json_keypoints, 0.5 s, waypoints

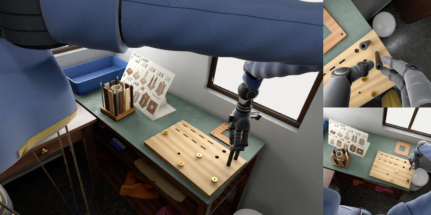R 653 -533 914, -4 -3 -100, -79 -62 4, 16, tips 0 -19 177, 15 19 178, -15 20 178. Camera -178 -670 1611, 70 44 -56, 56 -83 5
{"arm": {"points": [656.7, -530.2, 1033.9, 666.7, -522.4, 913.2, 638.3, -544.6, 914.8], "thumb": [0.0, -18.9, 176.9], "index": [15.2, 19.2, 178.1], "middle": [-15.2, 20.1, 177.9]}}

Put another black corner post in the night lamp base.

{"arm": {"points": [656.7, -530.2, 1033.9, 660.4, -527.3, 913.6, 644.7, -539.7, 914.5], "thumb": [0.0, -11.8, 176.1], "index": [15.2, 14.1, 178.3], "middle": [-15.2, 15.9, 178.1]}}
